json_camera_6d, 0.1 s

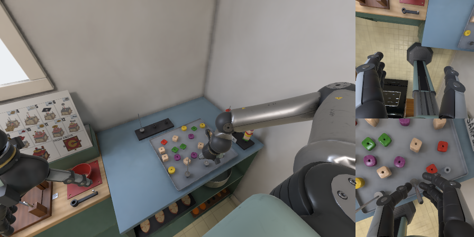R 150 186 741, -1 44 90, 97 -23 12, 14, tips 0 -15 146, 23 25 147, 0 17 147, -23 25 147. L -290 183 340, 0 75 67, 85 -35 39, 126, tips 0 76 145, 23 -74 147, 0 -74 147, -23 -74 147. Base. Head -32 42. Camera 728, 0 -74 -67
{"right": {"position": [0.150, 0.186, 0.741], "rotation": [-0.262, -0.870, 0.418, 0.965, -0.231, 0.123], "gripper": 0.014, "thumb": [0.000, -0.015, 0.146], "index": [0.023, 0.025, 0.147], "middle": [0.000, 0.017, 0.147], "ring": [-0.023, 0.025, 0.147]}, "left": {"position": [-0.290, 0.183, 0.340], "rotation": [-0.527, -0.566, 0.634, 0.850, -0.351, 0.393], "gripper": 0.126, "thumb": [0.000, 0.076, 0.145], "index": [0.023, -0.074, 0.147], "middle": [0.000, -0.074, 0.147], "ring": [-0.023, -0.074, 0.147]}, "base": [0.000, 0.000, 0.000], "head": [-0.554, 0.728]}

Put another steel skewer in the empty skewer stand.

{"right": {"position": [0.150, 0.186, 0.741], "rotation": [-0.262, -0.870, 0.418, 0.965, -0.231, 0.123], "gripper": 0.003, "thumb": [0.000, -0.010, 0.145], "index": [0.023, 0.025, 0.147], "middle": [0.000, 0.010, 0.146], "ring": [-0.023, 0.025, 0.147]}, "left": {"position": [-0.290, 0.183, 0.340], "rotation": [-0.527, -0.566, 0.634, 0.850, -0.351, 0.393], "gripper": 0.126, "thumb": [0.000, 0.076, 0.145], "index": [0.023, -0.074, 0.147], "middle": [0.000, -0.074, 0.147], "ring": [-0.023, -0.074, 0.147]}, "base": [0.000, 0.000, 0.000], "head": [-0.554, 0.729]}
